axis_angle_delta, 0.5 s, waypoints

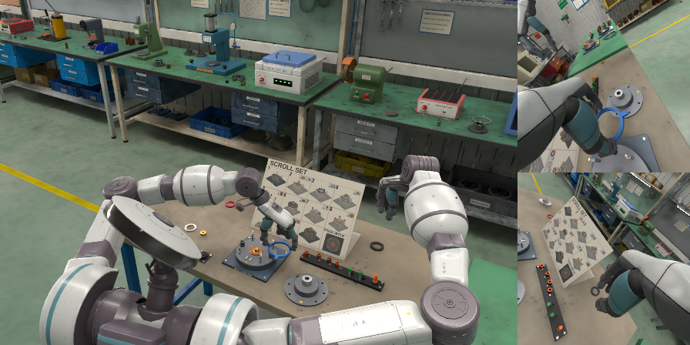R 733 -523 274, -1 0 -100, 92 39 -1, 21, tips 22 37 154, 34 79 155, 9 79 155. L 638 -180 131, 0 -1 -100, 0 100 -1, 54, tips 22 -8 153, 21 -110 154, 8 -55 79. Base. Camera -525 -457 1104, 83 25 -50, 29 -96 0

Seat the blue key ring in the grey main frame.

right position: 0.0 0.0 0.0; rotation: -0.69 0.71 -0.12 0.1; gripper: 2.1; thumb: 0.0 0.0 0.0; index: 0.0 0.0 0.0; middle: 0.0 0.0 0.0
left position: 4.3 9.2 -0.6; rotation: 0.83 0.08 0.56 0.8; gripper: 3.9; thumb: 0.1 -0.9 0.0; index: 0.1 0.9 0.1; middle: 0.0 0.0 0.0
base: 0.0 0.0 0.0
